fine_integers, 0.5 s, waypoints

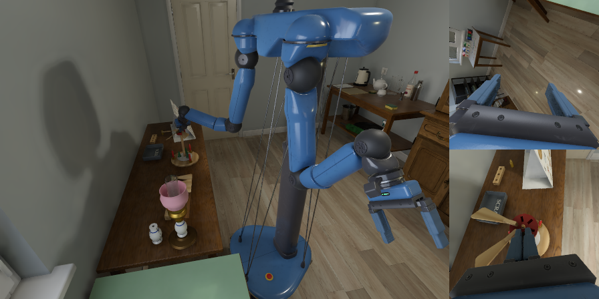R 394 -612 1025, 9 -62 -78, -99 -14 0, 7. L 68 648 1229, -2 68 -74, 17 -72 -67, 94. Base. Camera 551 825 1668, -27 -82 -50, -94 33 -5
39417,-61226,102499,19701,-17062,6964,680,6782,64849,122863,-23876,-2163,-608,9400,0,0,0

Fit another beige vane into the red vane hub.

40379,-61240,102458,15924,-19904,5621,0,6796,64847,122863,-23877,-2163,-607,9400,3,-14,0
